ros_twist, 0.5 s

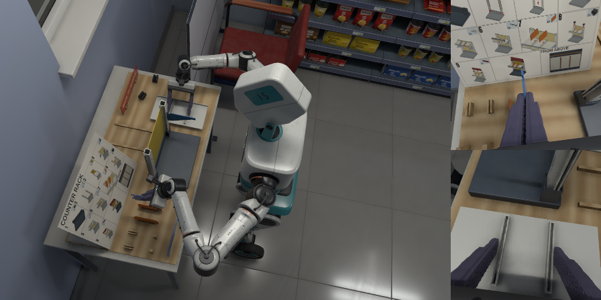R 502 -254 54, -1 50 -87, 100 2 0, 93. L 511 271 190, 57 1 -82, 2 -100 0, 2. Base. Camera 176 748 1792, 3 -43 -90, -98 -20 7

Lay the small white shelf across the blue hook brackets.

right_twist: {linear: {x: 0.000, y: 0.000, z: 0.000}, angular: {x: 0.00, y: 0.00, z: 0.00}}
right_gripper: {position: 0.083}
left_twist: {linear: {x: -0.083, y: -0.218, z: 0.065}, angular: {x: 0.00, y: 0.00, z: 0.00}}
left_gripper: {position: 0.000}
cmd_vel: {linear: {x: 0.000, y: 0.000}, angular: {z: 0.000}}
